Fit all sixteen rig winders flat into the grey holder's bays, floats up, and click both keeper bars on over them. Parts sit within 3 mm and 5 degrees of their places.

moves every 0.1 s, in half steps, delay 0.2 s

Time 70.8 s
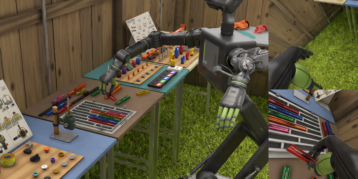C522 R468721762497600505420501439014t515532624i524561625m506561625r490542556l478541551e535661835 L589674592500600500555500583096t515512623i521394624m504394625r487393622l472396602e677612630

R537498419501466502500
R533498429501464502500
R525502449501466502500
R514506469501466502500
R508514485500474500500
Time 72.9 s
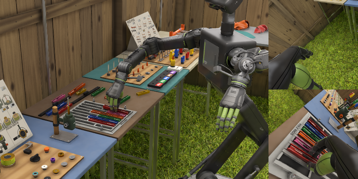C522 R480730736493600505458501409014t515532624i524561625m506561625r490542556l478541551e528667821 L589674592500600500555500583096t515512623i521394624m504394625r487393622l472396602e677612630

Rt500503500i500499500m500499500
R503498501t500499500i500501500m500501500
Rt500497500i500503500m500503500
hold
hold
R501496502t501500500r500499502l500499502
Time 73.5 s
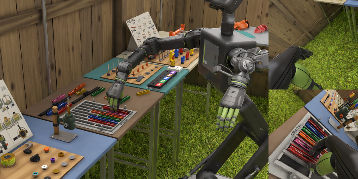C522 R480730736493600504458501409018t514530625i524562626m506562626r490542556l478541551e528668821 L589674592500600500555500583096t515512623i521394624m504394625r487393622l472396602e677612630

R501478502t500501500
R502460504500498500500r500500503l501499502
R505460511499488498500r500500504l501498503
R510470522499476498500l501498503
R518482538499468498500r500500504l501498503
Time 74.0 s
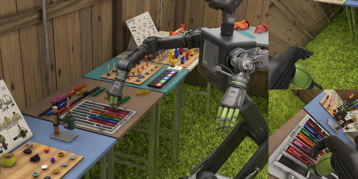C522 R480726736493600504458501409020t515530625i524564626m506564626r490541558l478540553e528666822 L589674592500600500555500583096t515512623i521394624m504394625r487393622l472396602e677612630

R525492554498466496500l500500502
R536500574498468496500r500500502l500500502e529490553
R542500586499468498500r500500502
R544498590499468498500l500500501
R546498589501468497500l500501501
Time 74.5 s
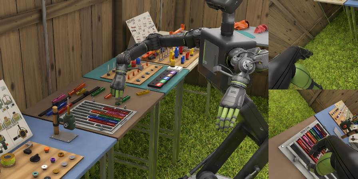C522 R486722747495600502484501401019t515530625i524564626m506564626r490541564l479538557e533663831 L589674592500600500555500583096t515512623i521394624m504394625r487393622l472396602e677612630

R546500589501468497500r500499501
R546500589501466497500l500501501
R544500590500466496500r500499501
R544500590500468496500
R544500590503468497500
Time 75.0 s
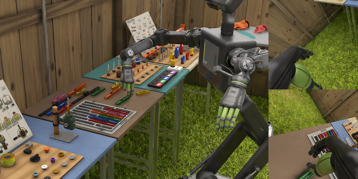C522 R498722771496600500515501401019t515530625i524564626m506564626r490540566l478539559e545660847 L589674592500600500555500583096t515512623i521394624m504394625r487393622l472396602e677612630

R542500586503466497500
R539500574501466497500
R530502561501468497500
R519508542503468497500
R512516525503470497500
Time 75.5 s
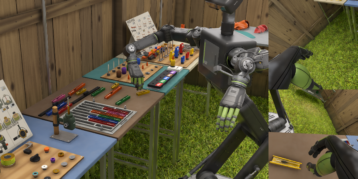C522 R510722794499600499544500410019t515530625i524564626m506564626r490540566l478539559e556656855 L589673592500600500555500583096t515512623i521394624m504394625r487393622l472396602e677612630

R505520511502480499500
R502522504502494499500
R500514500
hold
hold
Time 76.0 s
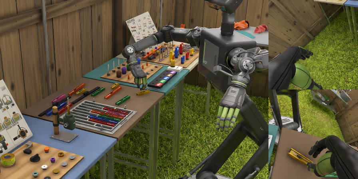C522 R514726801501600500562500421019t515530625i524564626m506564626r490540566l478539559e555657855 L589674592500600500555500583096t515512623i521394624m504394625r487393622l472396602e677612630

hold
hold
hold
R500500500
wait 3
R501514502t500496500i500504500m500504500
R502528504e497500497
R501528502
R500518500
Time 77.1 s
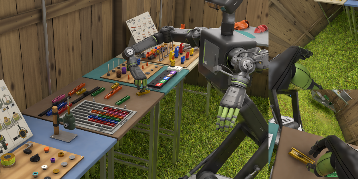C522 R514729801501600501561500421023t515528625i524566626m506566626r490540566l478539559e555658854 L589673592500600500555500583096t515512623i521394624m504394625r487393622l472396602e677612630

R500510500
hold
hold
Rt500507500i500494500m500494500
hold
Rt500506500i500494500m500493500
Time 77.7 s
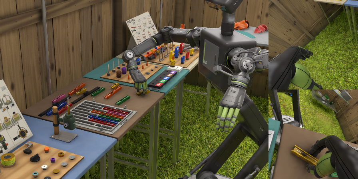C522 R514733801501600501561500421027t515526625i524568626m506568626r490540566l478539559e554659854 L589674592500600500555500583096t515512623i521394624m504394625r487393622l472396602e677612630

Rt500505500i500494500m500493500
Rt500502499i500498499m500498499
Rt501507498i499497499m500497498r500500499l501500499
Rt501512496i499496498m499496497r500500497l501500497
Rt502513496i499495498m499495497
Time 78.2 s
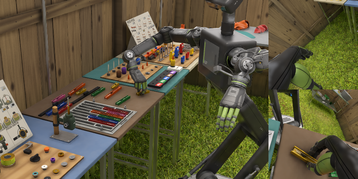C522 R514733801501600501561500421016t515531625i524561626m507561626r490540566l478539559e554659854 L589674592500600500555500583096t515512623i521394624m504394625r487393622l472396602e677612630

R500496500i499494498r500500497l501500497
R502474499t501512497m500494498r500500497l500500498
R499452498498502501500i499493498r500500497l500500498
R496450491499514503500
R491460480499528503500r500500497l500501498
